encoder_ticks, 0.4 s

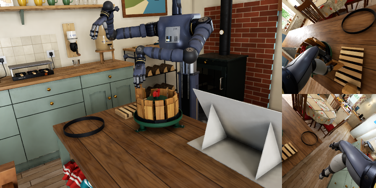R joints 80 56 -42 108 -111 103 -142, 531 -303 495, 0 0 -100, 100 0 0, 96, tips 15 -12 123, 21 106 124, 4 106 125, -13 107 122, -28 104 102. L joints 62 11 -76 91 33 -103 97, 533 -6 186, -12 -7 -99, -88 -45 13, 7, tips 15 -36 124, 23 -58 125, 6 -58 126, -10 -42 56, -22 -42 51. Torso joints 790. Base. Camera 1549 895 560, -72 -63 -30, -64 77 -7
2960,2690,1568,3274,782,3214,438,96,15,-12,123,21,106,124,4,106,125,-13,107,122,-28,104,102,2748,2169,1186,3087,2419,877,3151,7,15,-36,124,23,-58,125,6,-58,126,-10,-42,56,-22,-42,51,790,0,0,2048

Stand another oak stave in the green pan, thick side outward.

2961,2690,1568,3274,783,3216,438,96,15,-12,123,21,106,124,4,106,125,-13,107,122,-28,104,102,2820,2159,1141,3007,2506,840,3321,0,17,-51,119,22,-50,122,5,-50,122,-10,-42,56,-22,-42,51,789,0,0,2048
